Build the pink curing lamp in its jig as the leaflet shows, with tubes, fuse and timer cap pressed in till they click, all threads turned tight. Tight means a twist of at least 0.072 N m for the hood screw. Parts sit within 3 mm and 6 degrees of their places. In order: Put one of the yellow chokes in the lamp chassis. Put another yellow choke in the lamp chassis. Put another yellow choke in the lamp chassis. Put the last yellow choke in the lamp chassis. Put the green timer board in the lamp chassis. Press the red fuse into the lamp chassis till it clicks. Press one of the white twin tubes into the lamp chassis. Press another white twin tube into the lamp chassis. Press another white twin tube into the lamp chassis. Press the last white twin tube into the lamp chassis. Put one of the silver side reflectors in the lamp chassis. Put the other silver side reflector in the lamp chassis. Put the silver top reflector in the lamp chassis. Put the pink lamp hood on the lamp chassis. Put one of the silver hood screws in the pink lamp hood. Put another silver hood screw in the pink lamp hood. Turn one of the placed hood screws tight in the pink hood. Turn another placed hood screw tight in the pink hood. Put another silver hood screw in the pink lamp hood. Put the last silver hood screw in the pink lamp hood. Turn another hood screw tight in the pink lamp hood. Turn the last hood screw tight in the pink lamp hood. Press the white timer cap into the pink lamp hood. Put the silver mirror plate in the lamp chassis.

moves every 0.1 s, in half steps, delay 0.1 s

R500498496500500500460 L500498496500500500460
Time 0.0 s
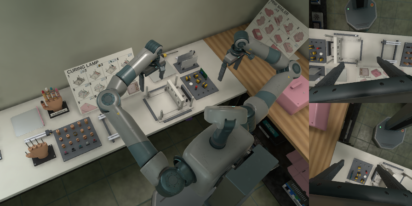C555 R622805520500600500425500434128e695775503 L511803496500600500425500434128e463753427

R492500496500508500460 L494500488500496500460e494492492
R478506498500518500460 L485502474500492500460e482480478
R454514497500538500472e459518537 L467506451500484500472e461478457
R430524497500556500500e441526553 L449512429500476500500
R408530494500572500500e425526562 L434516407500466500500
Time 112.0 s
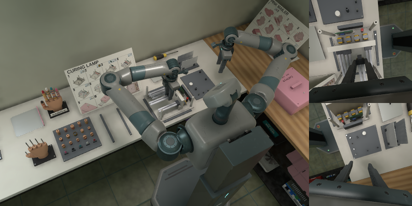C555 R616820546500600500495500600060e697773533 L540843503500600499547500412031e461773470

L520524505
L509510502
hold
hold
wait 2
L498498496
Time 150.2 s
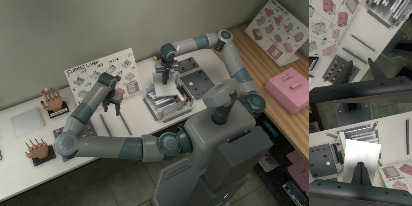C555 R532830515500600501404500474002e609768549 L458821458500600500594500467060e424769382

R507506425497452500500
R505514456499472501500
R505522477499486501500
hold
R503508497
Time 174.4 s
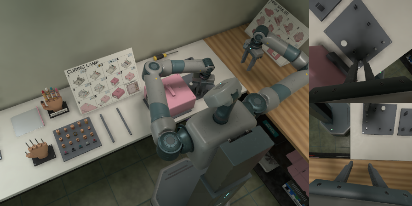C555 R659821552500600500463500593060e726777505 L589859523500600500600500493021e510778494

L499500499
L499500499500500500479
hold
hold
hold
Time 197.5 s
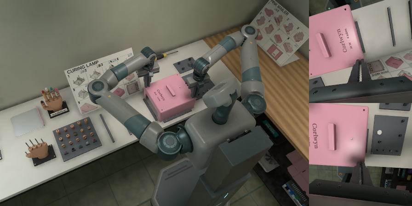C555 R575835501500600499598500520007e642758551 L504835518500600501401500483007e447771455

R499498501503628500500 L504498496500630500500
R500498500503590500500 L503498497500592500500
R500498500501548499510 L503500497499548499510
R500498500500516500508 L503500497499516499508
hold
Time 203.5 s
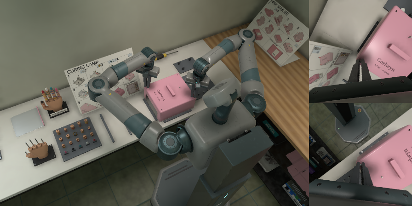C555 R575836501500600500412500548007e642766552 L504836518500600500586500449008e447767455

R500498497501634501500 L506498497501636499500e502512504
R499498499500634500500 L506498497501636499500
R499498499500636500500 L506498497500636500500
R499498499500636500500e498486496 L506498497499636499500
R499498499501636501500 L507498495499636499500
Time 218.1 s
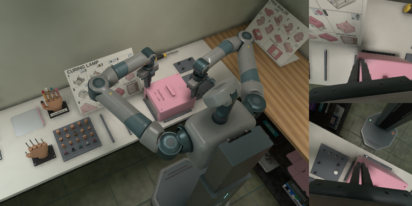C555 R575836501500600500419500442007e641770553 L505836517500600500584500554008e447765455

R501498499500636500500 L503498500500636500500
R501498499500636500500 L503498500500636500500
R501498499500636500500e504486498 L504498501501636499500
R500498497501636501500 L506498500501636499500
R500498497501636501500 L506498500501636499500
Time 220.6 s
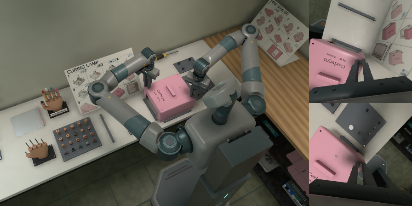C555 R575836501500600500588500452015e642756550 L505836518500600501415500553015e447773455

R500500497500454500500 L500500497500454500500
R500498497500412500500 L500498497500410500500
R501498499500380500500e500516503 L500498497499378499500
R501498499500368500500 L501498499499368499500
R501498499501364501500 L501498499499366499500
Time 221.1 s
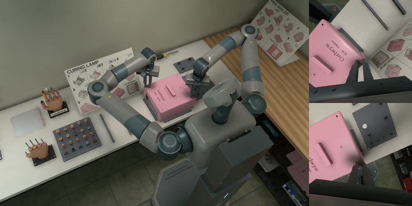C555 R575836501500600499599500511015e642758551 L505836518501600500400501494015e447772455

R500498497501364501500e502518504 L501498499500364500500
R501498499501364501500 L500498497500364500500
R500498497500364500500 L500498497500364500500e503492503
R500498497500364500500 L500498497499364499500
R500500497500364500500e500516503 L501498499499364499500
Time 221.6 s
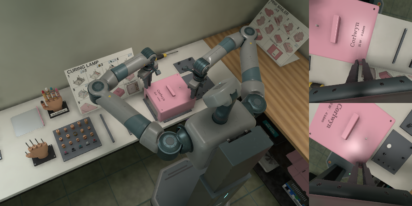C555 R575836501500600500542500591015e642762552 L505836517500600500453500412015e447771455

R501500499500364500500 L501498499500364500500
R501498499500366500500 L500498500500366500500e503490503
R501498499500366500500 L501498499500366500500
R500498497500364500500 L501498499500364500500
R500500497500364500500e499518501 L500500497500364500500
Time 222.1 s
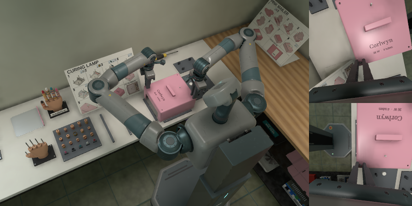C555 R575836501500600500437500578015e642765552 L505836518500600500558500419015e447769455

R500498497500364500500 L500498497500364500500e503486500
R501498499500364500500 L500498497500364500500
R501498499500364500500 L500498497500364500500
R501498499500364500500e499520501 L501498499500364500500
R500500497500366500500 L501498499500364500500
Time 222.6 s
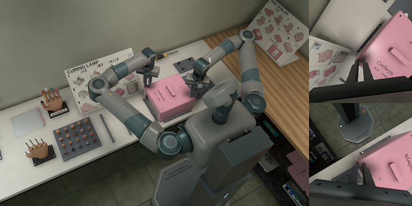C555 R575836501500600500401500488015e642769553 L505836518500600500600500507015e447766455

R499498499501364501500e497514500 L501498499500364500500
R500500497500364500500 L501498499500366500500
R501498499500364500500e500512500 L500498497500366500500
R501498499500366500500 L500498497500364500500
R501498499500366500500 L500498497500364500500e503484500
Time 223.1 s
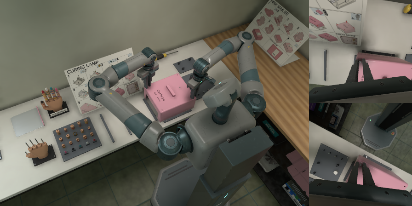C555 R575836501500600500449500414015e641772553 L505836518500600500556500583015e447764455

R500498497500364500500 L500498497500364500500
R500500497500364500500e499514501 L501498499500364500500
R500500497501372501500 L501498499500372500500
R501498499501410501500 L501498499500410500500
R501498499501452501500 L501498499500454500500
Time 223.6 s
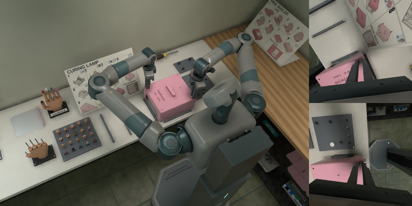C555 R575836501500600500539500408015e641775553 L505836518500600500465500594015e448761455

hold
R500498497500498500485 L500498497500496500485
R500498497
L500498497
hold
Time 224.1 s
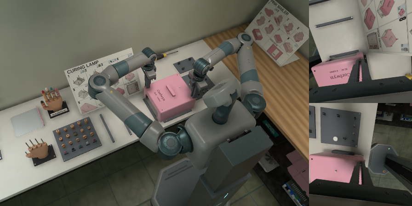C555 R575836501500600500545500411007e641775553 L505836518500600500459500591008e448760455

hold
hold
R500498500500540500500 L500498497500546500500
R500498500500580500500 L500498497500592500500
R500498500500612500500e501486499 L500498497500626500500e499514501
R499498499501622499500 L501498499500634500500
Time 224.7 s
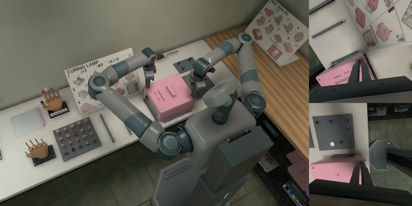C555 R575836501500600500511500401007e641774553 L505836517500600500500500600008e448762455

R500498497501624499500 L500498500500634500500
R500498497500624500500e501488499 L500498500501636499500
R500498497500622500500 L500498500501636499500
R501498499500622500500 L501498499501636499500
R501498499500622500500e504488498 L501498499503636500500e500514503
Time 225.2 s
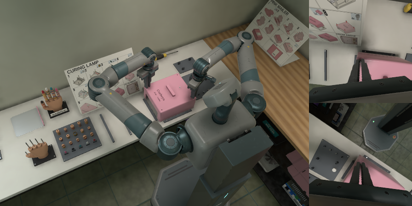C555 R575836501500600500421500439007e641771553 L505836517500600499590500545008e447765455

R501498499500624500500 L503498500503636500500
R500498497501624501500 L503498500503636500500
R500498497501616501500e503490500 L504498498501636499500
R500498497501582501500 L504498498501636499500
L506498500501636499500e502512504
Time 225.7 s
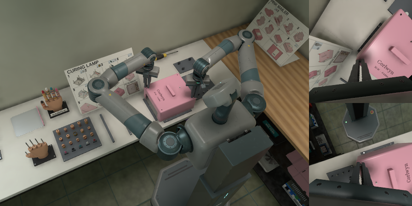C555 R575836501500600500401500514007e641768552 L504836518500600500585500448008e447768455

R500498497499514501500 L507498498501636499500
L507498498501636499500
L507498498501636499500
L508498497500632500500
L508498497500608500500
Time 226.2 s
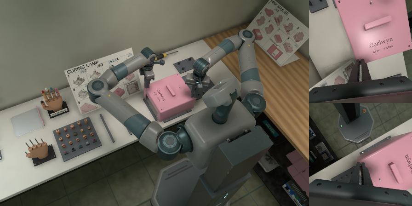C555 R575836501500600500401500517007e642768552 L504836518500600500502500400008e447770455

L508498497499578499500e501500501
L508498497500556497500e501498501
L507498495500548497500e501500501
L507498495500546497500e502510504
L507498495499550499500e503512506
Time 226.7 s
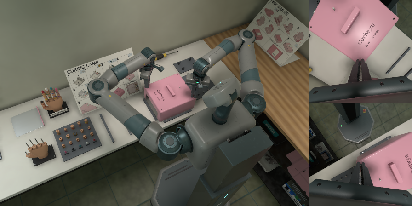C555 R575836501500600500401500517007e642768552 L504836518500600500461500408008e447770455

L506498497500576500500e503512506
L506498497500600500500
L504498496501596499500
L503498497501574499500
L503498497500554500500
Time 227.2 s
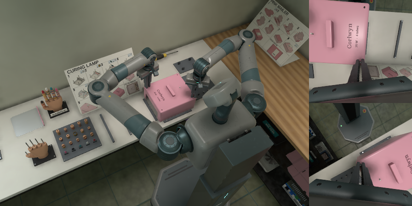C555 R575836501500600500401500517007e642768552 L505836517500600501415501447008e447772455

L503498500500548500500
L503498500500546500500
L503498500501546499500
L504498498501546499500
L504498498501546499500
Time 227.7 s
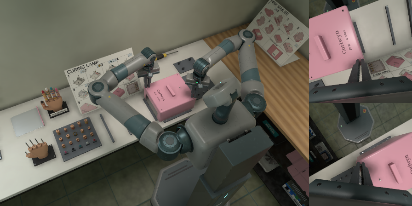C555 R575836501500600500401500517007e642768552 L505836517500600500403500475008e447773455

L504498498500544500500
L503498500500544500500e501496501
L503498500500544500500
L504498498501550499500
L504498498501576499500
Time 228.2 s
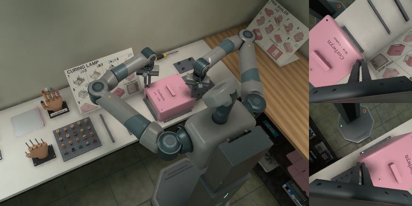C555 R575836501500600500401500517007e642768552 L504836518500600500400500509008e447772456

L504498498501598499500
L501498499500482500500
hold
hold
R501498499
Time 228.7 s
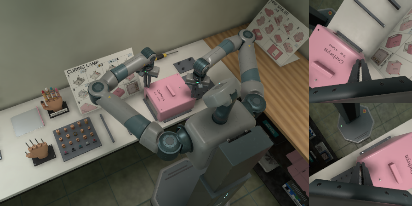C555 R575836501500600500401500517007e642768552 L504836518500600500401500515008e447773456

L500498497500494500500
R501498499500512500500
R501498499500552500500
R501498499500592500500
R501498499501618499500e499486499
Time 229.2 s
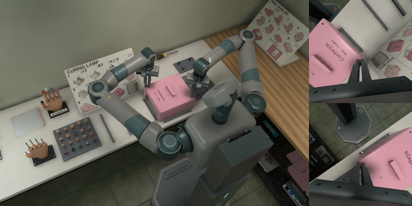C555 R575836501500600499413500549007e642768552 L504836518500600500401500512008e447773456

R501498499501618499500
R501498499501594499500
R501498499500568500500
R501498499500550500500
R501498499500544500500
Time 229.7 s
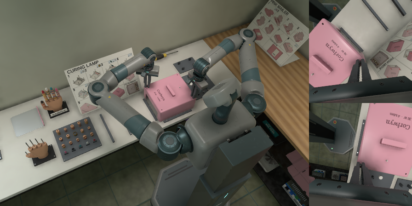C555 R575836501500600500453500588007e642766552 L504836518500600500401500512008e447773456

R501498499500544500500e500494497
R501498499500552500500
R501498499501576499500
R501498499501602499500e497486497
R500498500501622499500
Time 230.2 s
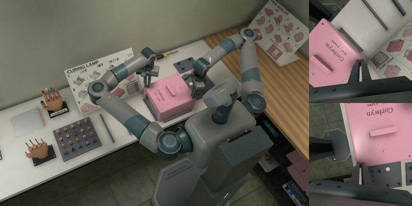C555 R575836501500600499509501600007e642764552 L504836518500600500401500512008e447773455

R500498500500628500500
R500498500500630500500e501484496
R499498499501630501500
R501498499500496500500
hold
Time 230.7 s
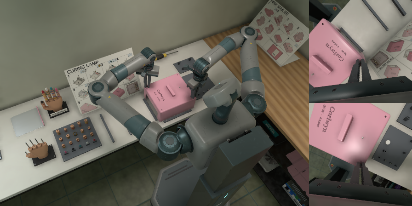C555 R575836501500600500570500572007e642761551 L504836518500600500401500512008e447773455

hold
hold
hold
R501498499500498500510 L501498499500500500510
R501498499500500500509 L501498499500500500508
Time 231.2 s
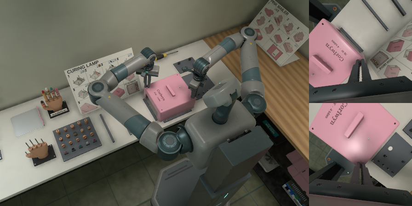C555 R575836501500600499552501585017e643762552 L504836518500600500401500512018e447773456

hold
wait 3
L500498497
hold
hold
hold
